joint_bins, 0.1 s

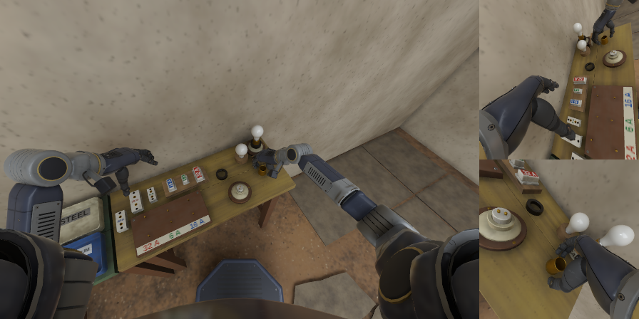R joints 40 41 -80 67 59 -45 -31, 536 -103 26, 0 0 -100, 65 76 0, 53, tips 15 12 124, 24 81 125, 6 81 125, -10 40 66, -21 39 59. L joints 96 41 -74 122 60 -88 -16, 379 300 245, 0 0 -100, -91 42 0, 96, tips 15 12 123, 21 -106 124, 4 -106 125, -13 -107 122, -28 -104 102. Torso joints 688. Base. Head 0 55. Camera 105 1 737, 56 0 -83, 0 -100 0

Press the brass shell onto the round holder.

128 128 128 128 128 128 128 127 128 132 128 128 125 128 128 125 128 128 128 128 128 128 128 128 128 128 128 128 128 128 255 128 128 128 128 128 128 128 128 128 128 128 128 128 128 128 128 128 128 128 128 128
